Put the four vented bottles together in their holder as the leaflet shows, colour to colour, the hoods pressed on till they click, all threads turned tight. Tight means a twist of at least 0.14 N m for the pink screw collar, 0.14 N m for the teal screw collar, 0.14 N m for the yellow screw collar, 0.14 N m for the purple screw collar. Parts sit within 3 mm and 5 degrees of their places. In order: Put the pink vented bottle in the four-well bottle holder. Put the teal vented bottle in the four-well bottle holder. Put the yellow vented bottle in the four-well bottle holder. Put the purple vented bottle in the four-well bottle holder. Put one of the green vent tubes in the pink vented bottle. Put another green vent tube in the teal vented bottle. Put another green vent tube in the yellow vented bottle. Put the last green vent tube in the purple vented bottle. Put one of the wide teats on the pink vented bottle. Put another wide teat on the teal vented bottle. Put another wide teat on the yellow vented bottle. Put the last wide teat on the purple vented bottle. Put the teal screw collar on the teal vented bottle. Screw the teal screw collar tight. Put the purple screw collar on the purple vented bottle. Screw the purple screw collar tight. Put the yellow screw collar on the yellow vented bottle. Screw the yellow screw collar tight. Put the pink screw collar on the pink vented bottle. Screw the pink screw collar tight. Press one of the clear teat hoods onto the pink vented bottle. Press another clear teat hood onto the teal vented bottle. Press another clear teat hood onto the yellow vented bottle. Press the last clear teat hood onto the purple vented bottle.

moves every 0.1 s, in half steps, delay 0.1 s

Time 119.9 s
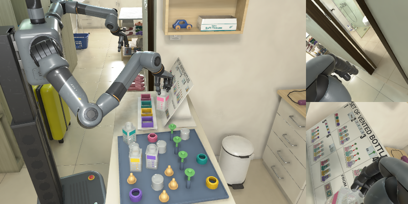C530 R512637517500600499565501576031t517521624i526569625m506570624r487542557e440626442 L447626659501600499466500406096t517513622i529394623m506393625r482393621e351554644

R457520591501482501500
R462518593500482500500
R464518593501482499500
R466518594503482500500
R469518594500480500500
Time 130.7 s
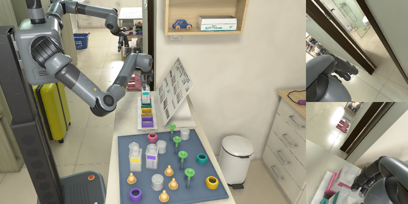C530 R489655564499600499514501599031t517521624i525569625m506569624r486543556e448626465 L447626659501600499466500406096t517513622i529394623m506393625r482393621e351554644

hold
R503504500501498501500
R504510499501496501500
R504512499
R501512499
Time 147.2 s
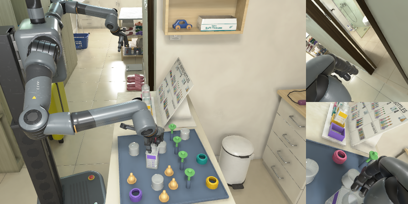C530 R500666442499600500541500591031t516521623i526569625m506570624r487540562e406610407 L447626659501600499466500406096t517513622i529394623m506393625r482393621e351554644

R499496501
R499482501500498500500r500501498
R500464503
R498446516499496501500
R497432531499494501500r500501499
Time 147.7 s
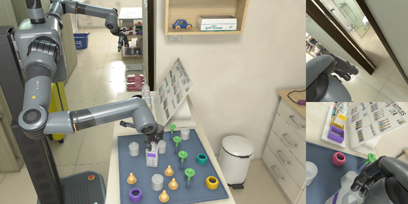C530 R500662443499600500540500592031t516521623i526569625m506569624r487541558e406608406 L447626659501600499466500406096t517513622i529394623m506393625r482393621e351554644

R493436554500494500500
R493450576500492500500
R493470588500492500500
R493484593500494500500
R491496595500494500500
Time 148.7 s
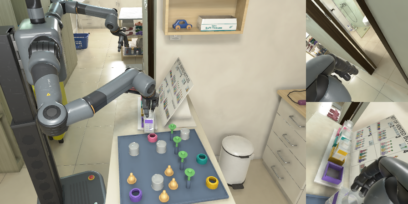C530 R496648486499600499528501596031t516521623i526569625m506569624r487542557e421608410 L447626659501600499466500406096t517513622i529394623m506393625r482393621e351554644

R490510596500492500500
R491512595501494499500
R491514586501494499500
R492516575501494499500
R495518552501496499500
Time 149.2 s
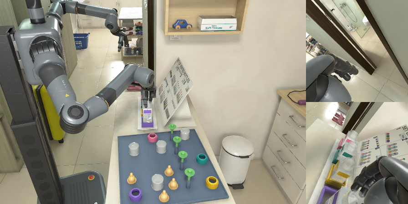C530 R493652511499600498521502598031t516521623i526569625m506569624r487542557e433614422 L447626659501600499466500406096t517513622i529394623m506393625r482393621e351554644

R497516531
R498510513
hold
hold
hold
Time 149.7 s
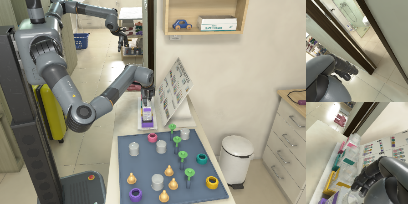C530 R492655519499600499519501598031t516521623i526569625m506569624r487542557e436617427 L447626659501600499466500406096t517513622i529394623m506393625r482393621e351554644

R501504499501498501500
R501508499503496503500
R501508499
R499510499
R499514499
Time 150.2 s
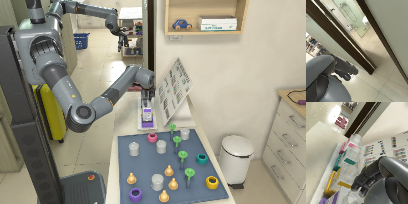C530 R493657519498600500518500598031t516521623i526569625m506569624r487542557e436618427 L447626659501600499466500406096t517513622i529394623m506393625r482393621e351554644

R500516500
R500518500
R500520500
R500520500
R500520500
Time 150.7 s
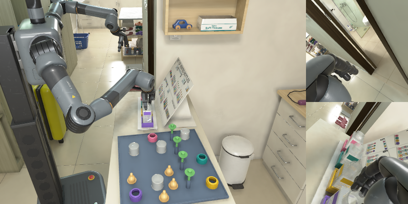C530 R493661519498600500518500598031t516521623i526569625m506569624r487542557e435619427 L447626659501600499466500406096t517513622i529394623m506393625r482393621e351554644

R499516499
R499512499
R500506500
R500502500
R500502500
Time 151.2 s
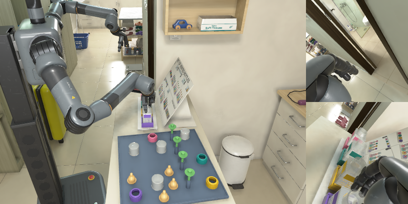C530 R493665519498600500518500598031t516521623i526569625m506569624r487542557e434620427 L447626659501600499466500406096t517513622i529394623m506393625r482393621e351554644

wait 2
Rt502512498i500494499m500495499
R500500500t500499500i500499500m500499500
Ri500501500m500501500
Rt500499500i500502500m500502500
Rt500499500i500502500m500502500
R500496500t500498500i500503500m500503500
R500480500500502500500t500492500i501509500m500508500r500499503
R503464494500506500500i501510500m500509500r500499505
R517460472500510500500t501495500m500507500r500499505
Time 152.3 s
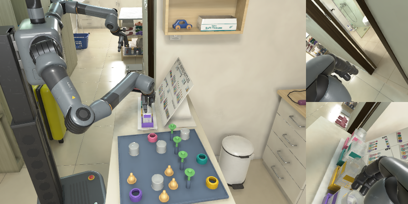C530 R493664519498600500518500598042t516516624i526575625m506575625r487542558e434620427 L447626659501600499466500406096t517513622i529394623m506393625r482393621e351554644

R534464443500512500500r500499505
R547476422500514500500r500499504
R554490412500516500500r500500503
R554498409499516499500r500500502
R555502408497516500500
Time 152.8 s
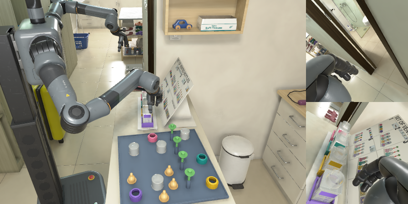C530 R502656503498600500530500595054t517511624i527582625m506582625r487540566e432614420 L447626659501600499466500406096t517513622i529394623m506393625r482393621e351554644

R555504410497516500500
R555506408499516499500
R554508409500516500500
R554510412500516500500
R551512417499516499500
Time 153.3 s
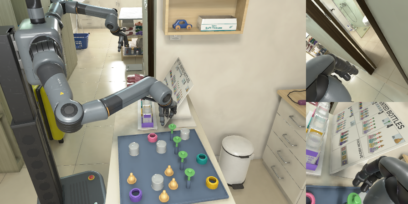C530 R518657478499600500544501590054t517511624i527582625m506582625r487540567e431609416 L447626659501600499466500406096t517513622i529394623m506393625r482393621e351554644

R544514430499514499500
R531516448499510499500
R518516469499506499500
R509510486
hold
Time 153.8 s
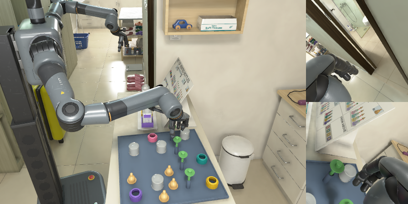C530 R528661461499600500554501584054t517511624i527582625m506582625r487540567e432609416 L447626659501600499466500406096t517513622i529394623m506393625r482393621e351554644

hold
hold
hold
R500502500t500505500i500495500m500495500
R500504500
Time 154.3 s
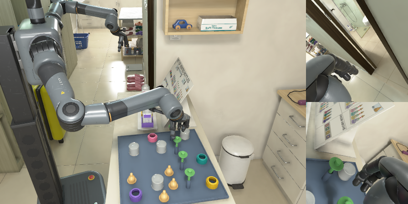C530 R529661461500600499554501584054t517511624i527582625m506582625r487540567e432609417 L447626659501600499466500406096t517513622i529394623m506393625r482393621e351554644

R500506500t500505500i500495500m500495500
R500506500t500504500i499494500m500495500
R499506499t500504500i499494500m500495500
R499504499t500504500i499494500m500495500
R499504501t500504500i499494500m500495500
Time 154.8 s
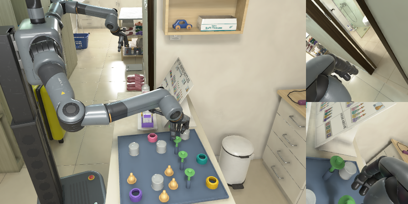C530 R529663461500600499554501584038t517518624i526572625m506573625r487540567e432609417 L447626659501600499466500406096t517513622i529394623m506393625r482393621e351554644

R499506501t500504500i499494500m500495500
R500506500t500504500i499493500m500495500
R499506499499502501500t500505500i499493500m500495500
R499512499t500505500i499493500m500495500
R500518500500500500500t500505500i499493500m500495500
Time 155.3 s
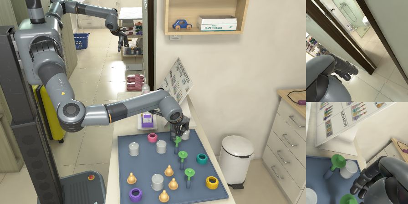C530 R528665461499600499555501584022t517525624i525562625m506565625r487540567e432610417 L447626659501600499466500406096t517513622i529394623m506393625r482393621e351554644

R500512500t500505500i499493500m500495500
R500504500t500505500i499493499m500495500
Rt500505500i499494499m500494500
Ri500498499m500494500
Rt500502499i500498499m500499499
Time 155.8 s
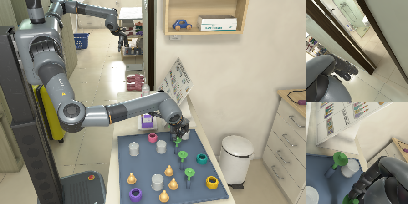C530 R528667461499600499555501584009t517530624i524554625m506557625r487540567e432611418 L447626659501600499466500406096t517513622i529394623m506393625r482393621e351554644

Rt500508498i500495498m500497498r500500499
Rt501513496i499493498m500495497r500500497
Ri499493498
Ri499493498r500500497
Rm500494497r500500497
Rr500500497
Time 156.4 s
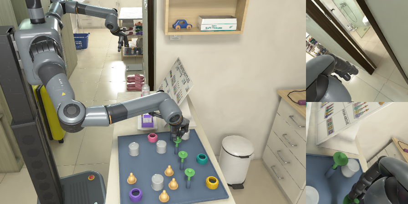C530 R528667461499600499555501584006t517532623i524553625m506557625r487540563e432611418 L447626659501600499466500406096t517513622i529394623m506393625r482393621e351554644

Rr500500497
R500496500
R500482500r500501497
R500460500
R499436501
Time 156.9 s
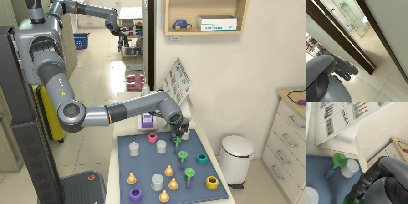C530 R528665461499600499555501584006t517532623i524553625m506557625r487540559e432610417 L447626659501600499466500406096t517513622i529394623m506393625r482393621e351554644

R500416503500498500500r500501499
R497404506
R494404517t501513496i499492497m500494497r500501499
R485430551501498501500t501514496m500493497r500501499
R474458583t501512497i499493497m500494498
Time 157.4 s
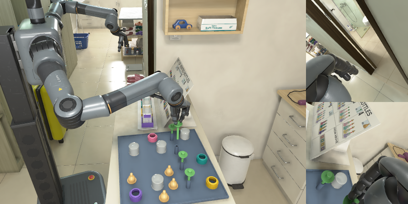C530 R528643463500600499554501584006t517532623i524553625m506557624r487542557e433602414 L447626659501600499466500406096t517513622i529394623m506393625r482393621e351554644

R471480597500498500500
R470488604500498500500t502513496m500494497
R468492603t502515495i499492497m500493496
R467494601500498500500t502514496i499493497m500494497
R467496601t502515496i499492497m500493497
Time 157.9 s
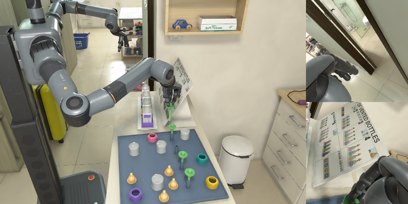C530 R520636489499600499553502585006t517532624i524552625m506557625r486543556e438604417 L447626659501600499466500406096t517513622i529394623m506393625r482393621e351554644

R468496603t502513496i499493497m500494497
R470496601503498500500t502512496
R468496603t502511497
R468496600500498500500m500495498
R468496600500498500500i499494498
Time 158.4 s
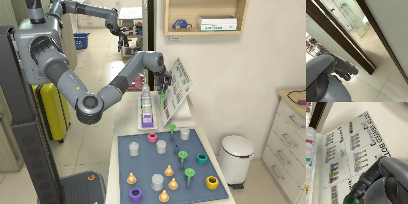C530 R511635517499600499552501586006t517532623i524552625m506557624r486543556e446609428 L447626659501600499466500406096t517513622i529394623m506393625r482393621e351554644

R468496600501498499500
R468496603501498499500
R468496603
R468496600500498500500t501512496i499493497m500494497
R468496603t501514496i499492497m500493497
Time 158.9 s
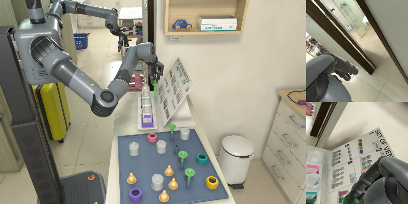C530 R502634545499600498550502586006t517532624i524553625m506557625r486543556e455613447 L447626659501600499466500406096t517513622i529394623m506393625r482393621e351554644

R468496603501498499500t502516496i499491497
R468498600t502516495m500492497
R469500597i499491496m500492496
R471502591503498500500
R474506580
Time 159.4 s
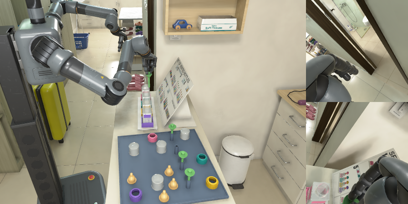C530 R493634573499600498549502587006t517532624i524552625m506557625r486543556e460613470 L447626659501600499466500406096t517513622i529394623m506393625r482393621e351554644

R481512558
R489514535
R497510514t502514496i499493497m500494497
Rt501511497i500494498m500495498
hold
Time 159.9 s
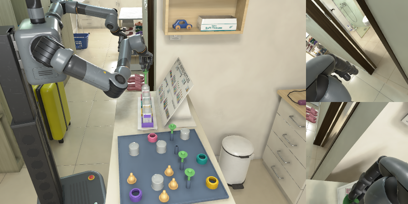C530 R489637587499600499548501588006t517532624i524552625m506557625r486543556e459612481 L447626659501600499466500406096t517513622i529394623m506393625r482393621e351554644

hold
R497508503496500501500
R496520504493500501500
R497536503
R500548500
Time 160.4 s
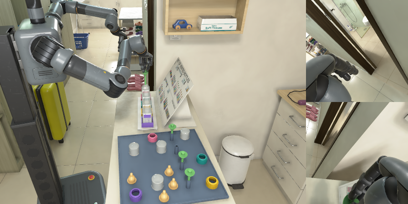C530 R488639587499600497548504588006t517532624i524553625m506557625r486543556e459612482 L447626659501600499466500406096t517513622i529394623m506393625r482393621e351554644

R501554499
R501556499
R499552499
R499546499
R500534500
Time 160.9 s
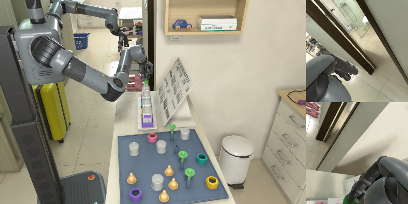C530 R488653587499600496548504587006t517532624i524553625m506557625r486543556e456617481 L447626659501600499466500406096t517513622i529394623m506393625r482393621e351554644

R500524500
R500518500
R499514499
R500510500
R500506500
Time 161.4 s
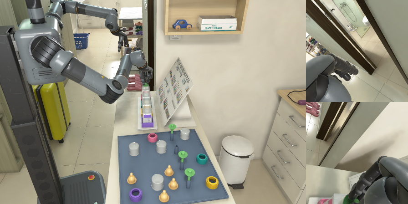C530 R488660587499600496548504588006t517532624i524553625m506557625r486543556e454619481 L447626659501600499466500406096t517513622i529394623m506393625r482393621e351554644

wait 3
Rt501506499i500497499m500497499
R500500500t500499500i500499500m500499500
Ri500501500m500501500
Rt500499500i500502500m500502500
Rt500499500i500503500m500503500
